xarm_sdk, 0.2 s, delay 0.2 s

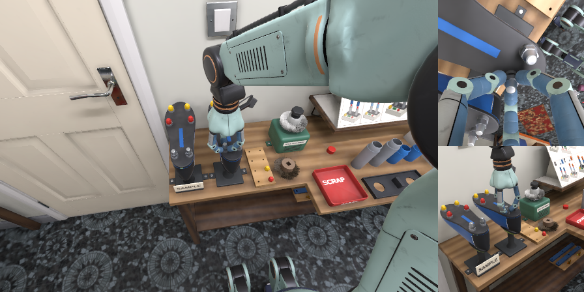R 397 126 201, 0 0 -100, -100 1 0, 15, tips 0 -15 147, 13 8 147, -13 7 147. Base. Head -9 52. Camera 54 198 647, 61 -10 -79, -16 -99 0
arm.set_servo_cartesian([396.7, 126.2, 201.2, -179.9, -0.2, -90.5])
arm.set_gripper_position(87)
arm.move_thumb(0.0, -15.2, 146.6)
arm.move_index(13.3, 7.7, 147.1)
arm.move_middle(-13.4, 7.5, 147.5)
base.move(0.0, 0.0, 0.0)
head.move(-9.2, 52.0)

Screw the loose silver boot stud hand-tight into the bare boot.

arm.set_servo_cartesian([396.9, 126.1, 201.3, -179.9, -0.2, -123.6])
arm.set_gripper_position(0)
arm.move_thumb(0.0, -5.9, 141.9)
arm.move_index(-0.2, 0.1, 139.1)
arm.move_middle(0.2, -0.5, 139.3)
base.move(0.1, -0.1, 0.0)
